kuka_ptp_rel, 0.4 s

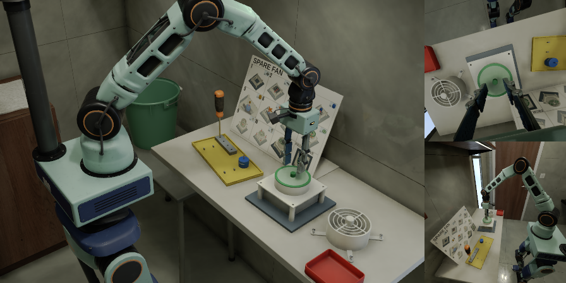R joints 36 38 15 96 -13 48 -16, 505 -222 154, 0 0 -100, -2 100 0, 44. Torso joints 445. Base. Camera -381 -992 955, 51 67 -54, 80 -61 0

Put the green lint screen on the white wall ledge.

PTP_REL {A1 -0.10, A2 0.42, A3 -0.14, A4 0.10, A5 -0.11, A6 -0.52, A7 0.09}
